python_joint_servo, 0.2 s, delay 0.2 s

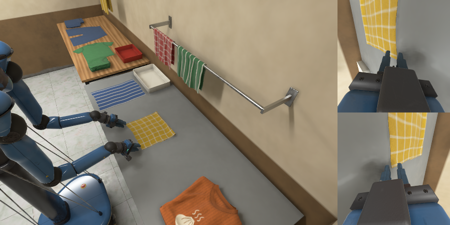R joints -11 -5 93 0 -38 -90, 557 -124 36, 74 14 -66, 65 13 75, 22. L joints -11 -7 94 1 -39 -91, 549 123 37, 74 -15 -66, -65 13 -75, 22. Torso joints 737. Base. Camera 354 -920 1133, 35 62 -70, 86 -50 -1
right.servo_j([-0.191, -0.093, 1.615, -0.004, -0.670, -1.572])
right.gripper.move(0.022)
left.servo_j([-0.191, -0.114, 1.638, 0.014, -0.674, -1.586])
left.gripper.move(0.022)
torso.move(0.737)
base.move(0.000, 0.000, 0.000)

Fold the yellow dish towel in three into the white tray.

right.servo_j([-0.193, -0.046, 1.783, 0.000, -1.137, -1.571])
left.servo_j([-0.204, -0.058, 1.799, -0.002, -1.141, -1.565])
